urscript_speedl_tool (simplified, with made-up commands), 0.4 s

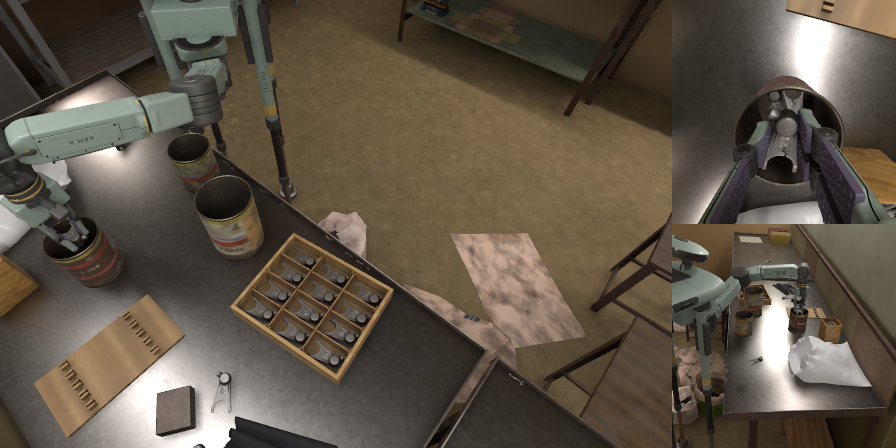R -565 693 453, 0 100 0, -50 0 -87, 26. Base. Camera 840, -1 82 57, 100 1 0

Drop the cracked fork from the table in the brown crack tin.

speedl(in_tool([0.000, 0.000, 0.097, 0.00, 0.00, 0.00]), a=5)
rq_move(234)
set_base([0.000, 0.000, 0.000])
